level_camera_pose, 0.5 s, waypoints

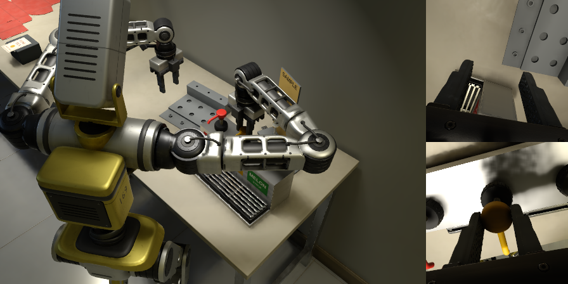R 96 839 866, 1 100 0, 64 0 -77, 32. L -154 823 1076, 0 100 0, 66 0 75, 54. Base. Camera 1062, 0 72 70, 100 0 0
R524710467501600500564500423032 L461706519500600500566500575054 B500500500

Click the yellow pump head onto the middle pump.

R524709467501600499564499423050
